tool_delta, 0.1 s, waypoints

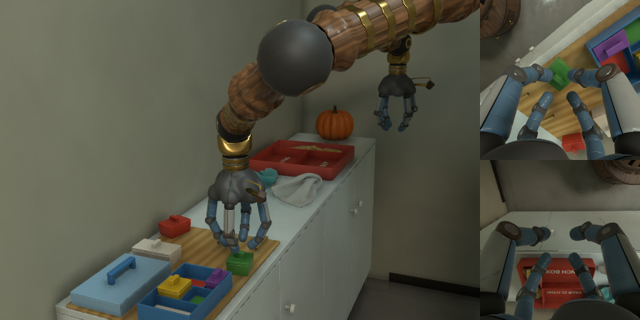R 528 444 1806, 0 100 0, -94 0 -33, 51, tips 0 -35 179, 35 0 179, 0 35 179, -35 0 179. L -24 542 1127, 0 100 0, -29 0 -96, 42, tips 0 31 179, 30 0 179, 0 -31 179, -31 0 179. Base. Camera 1391, -1 29 96, 100 4 0

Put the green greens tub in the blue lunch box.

R500500500500500500501t500500500i500500500m500501500r500500500 L501497524500500500501t500501500i500500500m500500500r500500500 B500501500
